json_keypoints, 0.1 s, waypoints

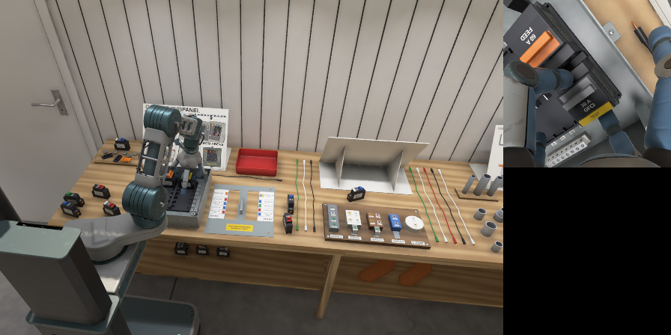R 524 -152 869, 1 21 -98, 12 -97 -21, 48, tips 0 -35 156, 97 0 155, 0 32 156, -97 0 156. Base. Camera -621 -589 1939, 76 9 -65, 13 -99 1
{"arm": {"points": [522.8, -177.6, 985.8, 519.7, -119.3, 875.7, 527.6, -185.1, 861.5], "thumb": [0.0, -35.3, 156.4], "index": [96.8, 0.0, 155.5], "middle": [0.0, 31.6, 155.8], "ring": [-97.4, 0.0, 156.0]}, "base": [0.0, 0.0, 0.000]}

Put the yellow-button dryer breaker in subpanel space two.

{"arm": {"points": [522.0, -176.9, 987.8, 519.8, -125.9, 876.0, 526.1, -177.5, 864.9], "thumb": [0.0, -16.8, 149.6], "index": [96.9, 0.0, 155.4], "middle": [0.0, 7.7, 145.8], "ring": [-97.8, 0.0, 155.6]}, "base": [-0.1, 0.0, 0.001]}
